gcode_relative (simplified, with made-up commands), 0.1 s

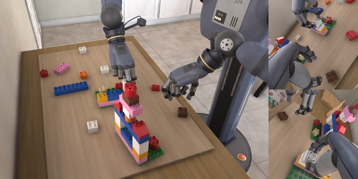R 527 -68 99, -2 3 -100, 30 96 2, 25, tips 15 26 124, 24 67 125, 6 67 125, -10 43 56, -22 41 51. L 440 99 102, -1 0 -100, -77 64 1, 44, tips 15 -17 124, 23 -76 125, 6 -76 125, -10 -40 66, -21 -39 59. Base. Camera 902 474 576, -47 -63 -62, -81 59 1

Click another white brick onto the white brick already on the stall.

T1 G91 G1 X-0.2 Y0.0 Z-2.9 A0.0 B0.0 C0.0 S10.6
T2 G91 G1 X0.0 Y0.0 Z0.0 A0.0 B0.0 C0.0 S43.7
